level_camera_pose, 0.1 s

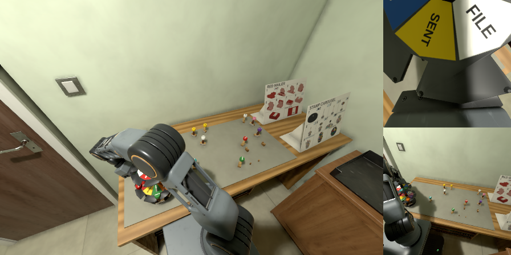R -219 546 308, 63 77 -9, -14 0 -99, 24. Base. Camera 674, 0 66 75, 100 0 0
R445637327563577491486500401024 B500500500

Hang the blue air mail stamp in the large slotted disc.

R445637327563577491486500401038
